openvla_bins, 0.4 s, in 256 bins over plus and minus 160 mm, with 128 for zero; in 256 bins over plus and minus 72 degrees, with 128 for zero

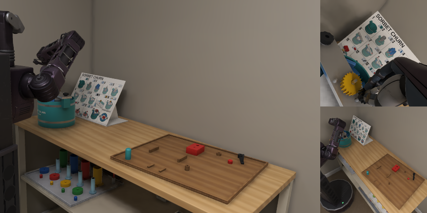R -578 -127 1743, -2 97 25, 44 -22 87, 5, tips 13 30 104, 20 45 105, 6 48 105, -9 36 47, -18 35 43. Base. Camera 547, 7 -97 -22

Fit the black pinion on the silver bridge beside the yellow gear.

127 137 130 128 128 129 0 128 128 128 128 128 128 128 128 128 128 128 128 128 128 128 128 128 128
